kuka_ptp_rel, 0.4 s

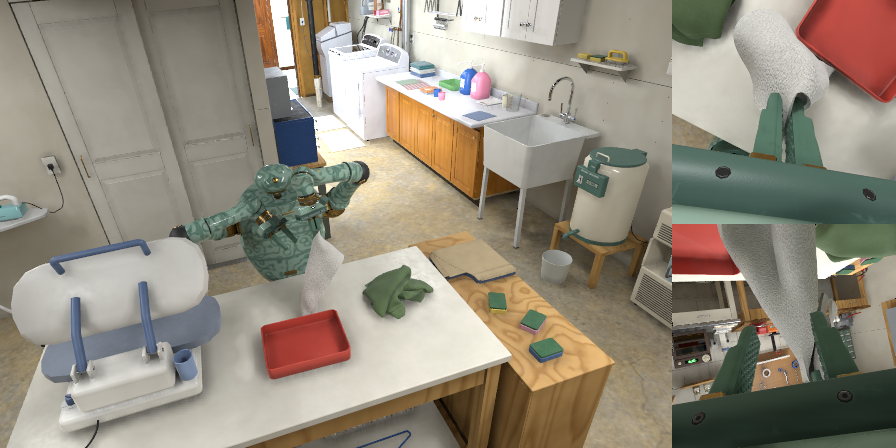R joints 127 33 -73 140 -139 92 52, 417 -1 267, 67 52 -53, -61 79 1, 45. L joints 154 19 -102 84 164 -124 127, 496 98 334, 24 10 -97, 38 -93 0, 5. Torso joints 213. Base. Camera 1820 -99 1162, -84 17 -51, 25 97 -8

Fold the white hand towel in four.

R: PTP_REL {A1 0.06, A2 -0.09, A3 0.00, A4 -0.02, A5 -0.01, A6 0.06, A7 0.04}
L: PTP_REL {A1 0.27, A2 0.01, A3 -0.29, A4 -0.02, A5 0.29, A6 0.01, A7 0.31}
L: GRIP(4.2)
